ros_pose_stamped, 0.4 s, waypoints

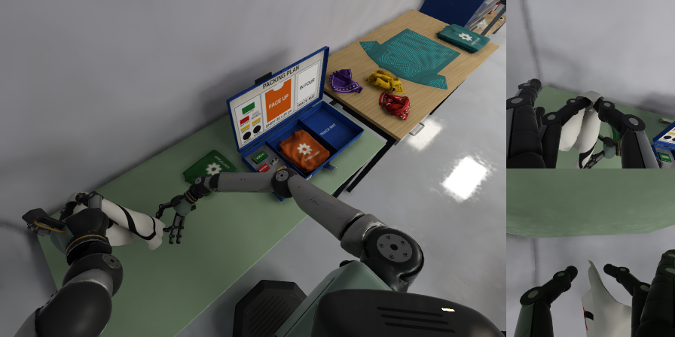R 668 140 133, 5 93 -35, -100 3 -4, 38, tips 0 -29 145, 23 101 131, 0 27 146, -23 98 133. L 614 224 574, 93 1 -37, 8 -98 17, 0, tips 0 10 145, 23 -78 145, 0 -7 146, -23 -78 145. Base. Camera 216 70 1053, 38 -36 -85, -66 -75 3
right_pose: {position: {x: 0.6683, y: 0.1403, z: 0.1332}, orientation: {x: -0.580, y: 0.583, z: 0.382, w: 0.421}}
right_gripper: {position: 0.0381}
right_thumb: {thumb_x: 0.0000, thumb_y: -0.0287, thumb_z: 0.1447}
right_index: {index_x: 0.0230, index_y: 0.1007, index_z: 0.1309}
right_middle: {middle_x: 0.0000, middle_y: 0.0271, middle_z: 0.1465}
right_ring: {ring_x: -0.0230, ring_y: 0.0984, ring_z: 0.1329}
left_pose: {position: {x: 0.6143, y: 0.2241, z: 0.5739}, orientation: {x: 0.823, y: 0.079, z: 0.561, w: 0.047}}
left_gripper: {position: 0.0000}
left_thumb: {thumb_x: 0.0000, thumb_y: 0.0099, thumb_z: 0.1447}
left_index: {index_x: 0.0230, index_y: -0.0780, index_z: 0.1451}
left_middle: {middle_x: 0.0000, middle_y: -0.0069, middle_z: 0.1458}
left_ring: {ring_x: -0.0230, ring_y: -0.0779, ring_z: 0.1448}
base: {forward: 0.0000, left: 0.0000, turn_left: 0.000}

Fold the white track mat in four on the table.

right_pose: {position: {x: 0.6666, y: 0.1520, z: 0.1359}, orientation: {x: -0.577, y: 0.580, z: 0.387, w: 0.426}}
right_gripper: {position: 0.0399}
right_thumb: {thumb_x: 0.0000, thumb_y: -0.0298, thumb_z: 0.1448}
right_index: {index_x: 0.0230, index_y: 0.1032, index_z: 0.1286}
right_middle: {middle_x: 0.0000, middle_y: 0.0268, middle_z: 0.1462}
right_ring: {ring_x: -0.0230, ring_y: 0.1031, ring_z: 0.1293}
left_pose: {position: {x: 0.6141, y: 0.2234, z: 0.5741}, orientation: {x: 0.823, y: 0.079, z: 0.561, w: 0.046}}
left_thumb: {thumb_x: 0.0000, thumb_y: 0.0028, thumb_z: 0.1417}
left_index: {index_x: 0.0230, index_y: -0.0779, index_z: 0.1452}
left_middle: {middle_x: 0.0000, middle_y: 0.0024, middle_z: 0.1416}
left_ring: {ring_x: -0.0230, ring_y: -0.0780, ring_z: 0.1447}
base: {forward: -0.0004, left: -0.0001, turn_left: 0.000}
